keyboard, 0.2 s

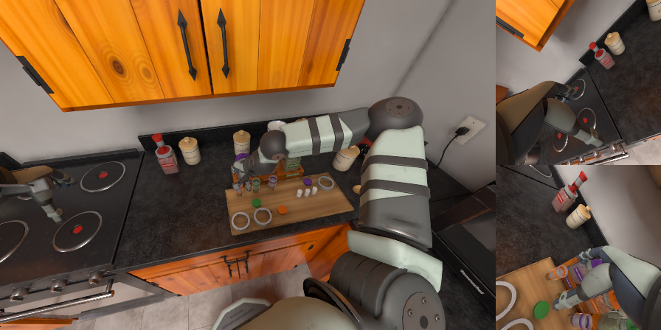R -21 498 392, 0 100 1, -53 -1 85, 81, tips 12 -8 104, 20 86 105, 6 87 105, -8 34 55. L -388 318 197, 0 100 0, 43 0 -90, 81, tips 13 10 103, 18 -89 104, 3 -89 105, -11 -90 102. Base. Camera 668, 0 73 68, 100 0 0

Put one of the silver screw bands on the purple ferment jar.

R> a1 f12 s37 q8 x1
